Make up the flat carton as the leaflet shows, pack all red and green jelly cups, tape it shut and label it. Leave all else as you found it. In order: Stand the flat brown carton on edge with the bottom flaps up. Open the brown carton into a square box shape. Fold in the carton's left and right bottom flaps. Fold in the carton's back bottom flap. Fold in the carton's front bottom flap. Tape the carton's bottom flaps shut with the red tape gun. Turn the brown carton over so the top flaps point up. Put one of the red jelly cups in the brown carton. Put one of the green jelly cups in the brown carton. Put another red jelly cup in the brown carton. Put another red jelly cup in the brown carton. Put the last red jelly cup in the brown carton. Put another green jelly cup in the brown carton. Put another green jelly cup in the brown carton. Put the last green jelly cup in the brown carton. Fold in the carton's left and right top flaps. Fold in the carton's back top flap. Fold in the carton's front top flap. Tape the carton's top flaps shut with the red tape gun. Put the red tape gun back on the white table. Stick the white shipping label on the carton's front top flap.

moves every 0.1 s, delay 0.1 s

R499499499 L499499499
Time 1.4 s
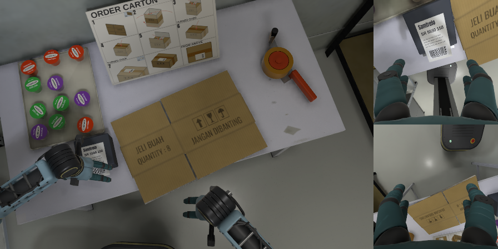C575 R518756252500600500400500505112t519434631i519566631m481566631r481434631e565706191 L426773280500600500600500495112t519566631i519434631m481434631r481566631e366724233

hold
R499498499e500505502 Le500503502
Re500509502 Le500508503
Re500514503 L499499499e500512504
Re500516504 Le500514504
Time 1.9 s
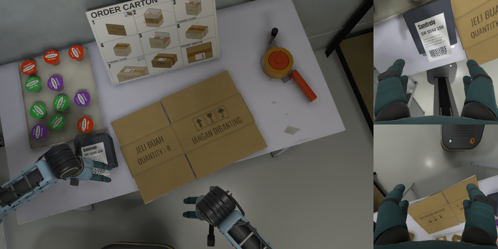C575 R518756252500600500400500505112t519434631i519566631m481566631r481434631e565708192 L426773280500600500600500495112t519566631i519434631m481434631r481566631e365726234

Re500517504 Le500515505
R499500499e500517504 Le501514505
Re500515504 L499500499e501512504
R499500499 Le501508503
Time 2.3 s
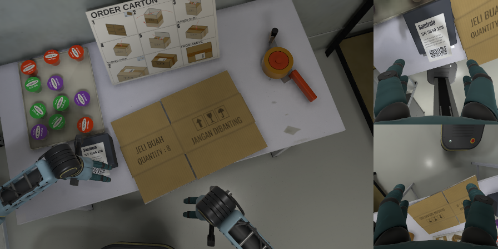C575 R518756252500600500400500505112t519434631i519566631m481566631r481434631e565713193 L426772280500600500600500495112t519566631i519434631m481434631r481566631e365731235

hold
hold
hold
hold
B500499500
